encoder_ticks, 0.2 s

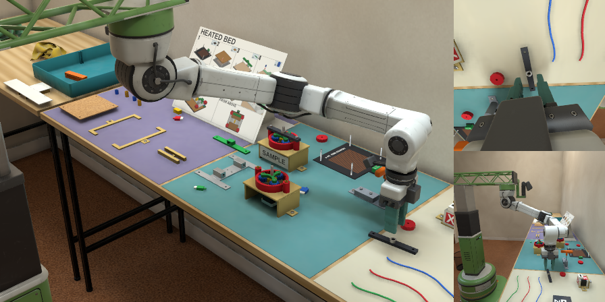R joints 12 71 84 68 -70 -88 2, 701 -438 61, 0 0 -100, -99 -15 0, 32. Torso joints 459. Base. Camera -407 -1126 934, 57 67 -47, 75 -66 -3
2186,2853,3003,2817,1255,1048,2074,32,459,0,0,2048

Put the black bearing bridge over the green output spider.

2189,2846,3021,2802,1254,1071,2079,32,459,0,0,2048
